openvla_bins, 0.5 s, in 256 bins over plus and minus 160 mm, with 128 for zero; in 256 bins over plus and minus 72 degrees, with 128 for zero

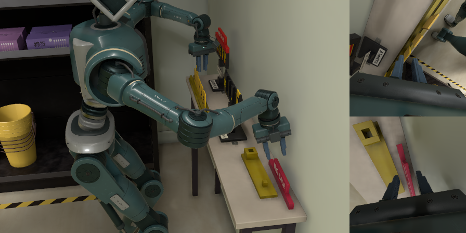R 335 122 1371, 27 83 50, 96 -26 -7, 41. L 122 -216 1847, 4 87 50, -89 26 -38, 21. Base. Camera 1674, -3 -87 -50

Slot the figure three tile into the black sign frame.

128 128 128 128 128 128 96 120 120 189 129 155 144 48 128 128 128
